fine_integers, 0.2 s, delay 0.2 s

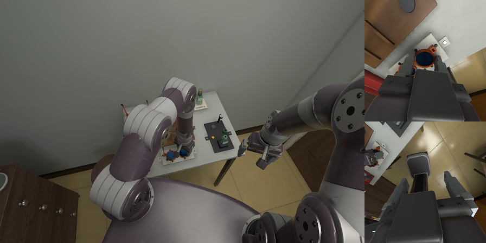R 330 -162 312, 0 0 -100, 0 -100 0, 94. L 397 125 34, 1 0 -100, -34 -94 0, 53. Base. Camera 10 20 933, 53 16 -84, 29 -96 0
33021,-16244,31192,31414,2,-30,9400,39712,12496,3390,-30920,5409,-74,5276,0,0,0

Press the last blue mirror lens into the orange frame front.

33010,-16254,31194,31408,2,-31,9400,39675,12481,3669,-30924,5413,-69,5274,11,-3,-1
